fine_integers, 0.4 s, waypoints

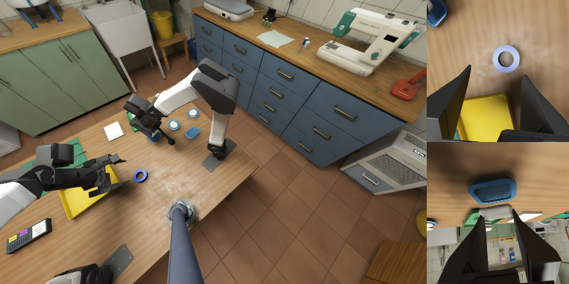R 377 -151 909, 63 17 -76, -28 96 -1, 41. L 257 35 966, 6 -43 -90, -81 50 -29, 75. Camera -116 -51 1489, 33 -38 -86, -75 -66 0
37680,-15081,90925,-3545,24074,1126,4091,25655,3494,96560,13610,-25899,6296,7500

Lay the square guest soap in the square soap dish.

37637,-15044,89470,-3511,24211,1138,3778,25648,3490,96559,13607,-25900,6294,7500
